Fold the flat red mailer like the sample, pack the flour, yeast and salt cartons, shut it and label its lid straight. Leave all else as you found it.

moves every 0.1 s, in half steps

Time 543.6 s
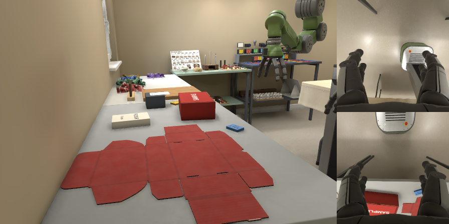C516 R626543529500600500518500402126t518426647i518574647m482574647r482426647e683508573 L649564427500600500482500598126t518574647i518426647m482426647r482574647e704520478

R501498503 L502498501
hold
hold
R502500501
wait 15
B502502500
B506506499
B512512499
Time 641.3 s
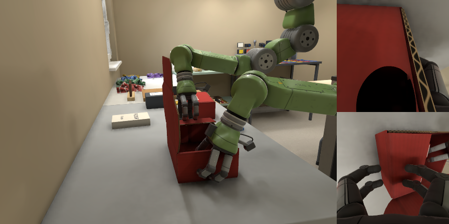C516 R517568439503590456508456411046t519470631i518532630m482528629r482470631e591520478 L521585383452588494512500401004t519513631i518493630m482492630r482513630e627533384

R501528484517502518500m500502502
R499528496521502521500i500500501m500502502
R498526499520502523500i500499501m500501500
R498526499520504523500
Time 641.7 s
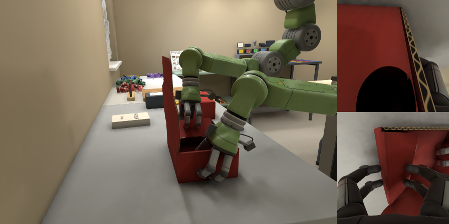C516 R517574438489594468512469406047t519470631i518533631m482530631r482470631e598523476 L521585383452588494512500401004t519513631i518493630m482492630r482513630e627533384

R498524499520504523500t500506500i500499500m500494499r500505500
R497524501520504523500m500495500
R499524504519506521500t500501500m500495500r500505500
R498524506519506521500m500495500r500505500
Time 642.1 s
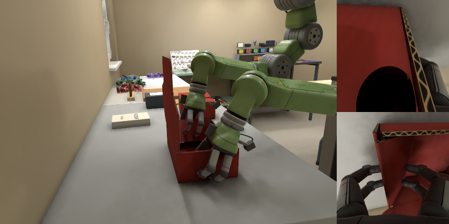C516 R516578438473595482513485402043t519474631i518532631m482526631r482474631e605526476 L521585383452588494512500401004t519513631i518493630m482492630r482513630e627533384

R498522506518506523500t500497500m500495500r500505500
R498522506517508524500m500500501r500505500
R497514503515508519500m500501500r500505500
R499506504r500505500
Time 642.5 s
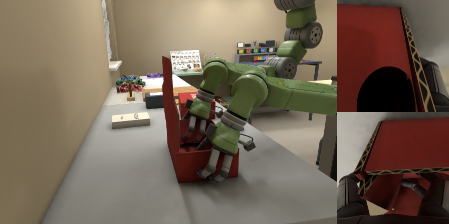C516 R515582440459591495509499400045t519471631i518532631m482526631r482480631e610529476 L521585383452588494512500401004t519513631i518492630m482492630r482513630e627533384

R499498504r500505500
R499494504t500504499i500496499m500495498r500503498
Rt500510497i500487496m500486495r500511494
R497496501t500514494i500478491m500478489r500517489
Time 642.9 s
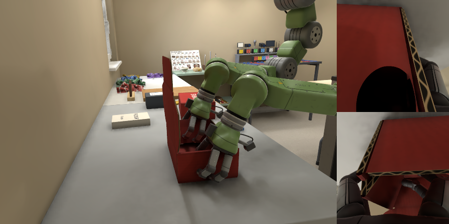C516 R515581440458591497508500400040t519475630i518531631m482526631r482484630e610529477 L521585383452588494512500401004t519513630i518492630m482492630r482513630e627533384

Rt500513494i500477489m500477488r500519488
R500500500t500507497i500483492m500482490r500517489
R501502498t500503500i500491497m500487493r500516491
R501502498i500494498m500489494
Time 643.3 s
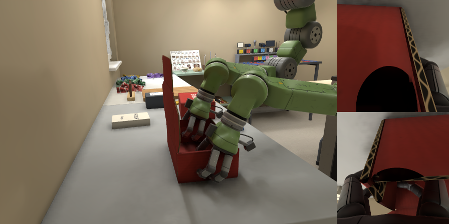C516 R515582441458591497508500400016t519485626i518517625m482515627r482487628e610529477 L521585383452588494512500401004t519513631i518493630m482492630r482513630e628533384

Ri500495499
R501500496
Rt500501499
hold
Ri500495498
R501498496t500501500i500497499m500494497r500508496
R501494496t500500501i500499500m500499500r500501500
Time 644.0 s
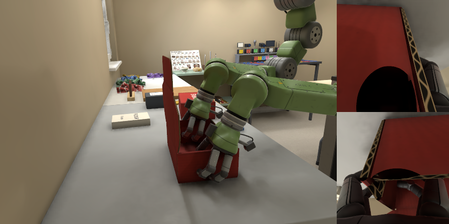C516 R515582441458591497508500400015t519485626i518517626m482515627r482487628e610529477 L521585383452588494512500401004t519513630i518492630m482492630r482513630e628533384

R501492496t500499500i500501500m500501500r500499500
R501492498t500498500i500502500m500502500r500499500
Rt500503502i500496501m500495500r500506498
R498500499t500509499i500488497m500487495r500515493
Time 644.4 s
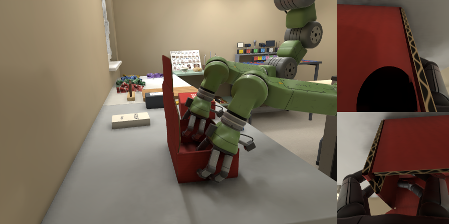C516 R515581441458591496508500400020t519483627i518519627m482517628r482485629e610529477 L521585383452588495512501401004t519512630i518492630m482492630r482513630e628533384

R498504499t500513495i500481491m500481490r500520488
R501506498i500483491m500482489
R501506496t500510495i500486492r500517490
R502506494m500484490
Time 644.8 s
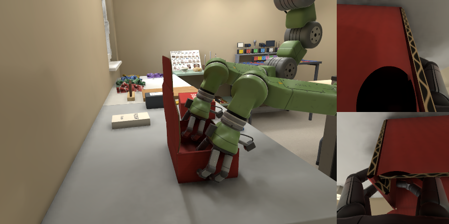C516 R515582441458591497508500400010t519488627i518513627m482513628r482489628e610529477 L521585383452588494512500401004t519513631i518493630m482492630r482513630e628533384

hold
R502504494m500485490
hold
hold
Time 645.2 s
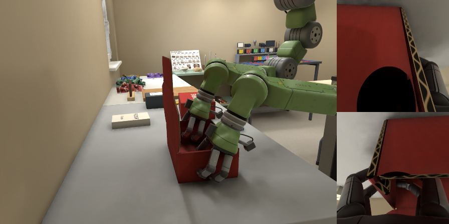C516 R515582441458591497509500400009t519488627i518513627m482512629r482489628e611529477 L521585383452588494513500401004t519513631i518493630m482492630r482513630e627533384

hold
hold
R499506491497500510500t500506497i500491494m500488492r500512494
R497510491496500518500t500504498i500493496m500491494r500510496
R498518493498500514500t500503500i500496498m500493496r500507497
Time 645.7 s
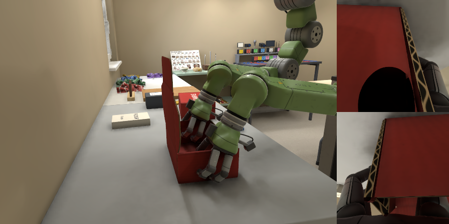C516 R514582441451587495509500400009t519487627i518512626m482512628r482488629e613530478 L521585382452588494513500401004t519513631i518493630m482492630r482513630e627533384

R500526494t500503500i500498499m500495496r500506497
R500534494t500502500i500500501m500497498r500506498
R501540496t500502500r500506498
R503546497m500499500r500506498
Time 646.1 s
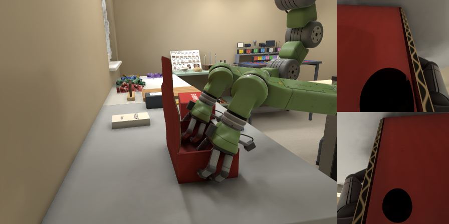C516 R514583441450587495509500400010t519486628i518512627m482510626r482487628e613531478 L521585382452587494513500401004t519513631i518493630m482492630r482513630e627533384

R503552497i500501501
R503552497m500500501r500505499
Rt500502500
R502548501
